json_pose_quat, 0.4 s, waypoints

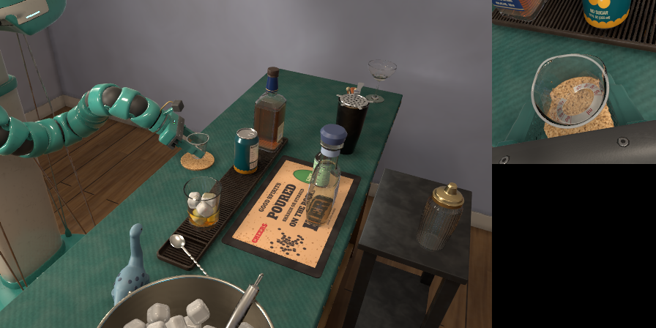R 658 121 50, 69 38 -61, 48 -88 0, 56. Camera 1197 -767 722, -33 75 -58, 90 43 4
{"arm": {"position": [0.658, 0.121, 0.050], "rotation": [0.107, -0.870, -0.223, -0.426], "gripper": 0.056}}

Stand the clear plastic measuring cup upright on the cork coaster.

{"arm": {"position": [0.657, 0.122, 0.040], "rotation": [0.108, -0.872, -0.218, -0.424], "gripper": 0.052}}
